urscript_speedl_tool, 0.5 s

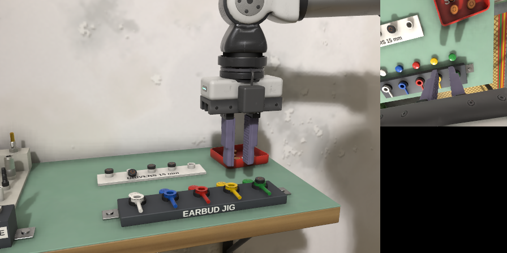R 74 183 519, 0 100 0, 96 0 28, 22. Camera 240, 0 25 97, 100 0 0

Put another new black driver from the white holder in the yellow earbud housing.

speedl(in_tool([0.154, -0.127, 0.012, 0.00, 0.00, 0.00]), a=5)
rq_move(205)
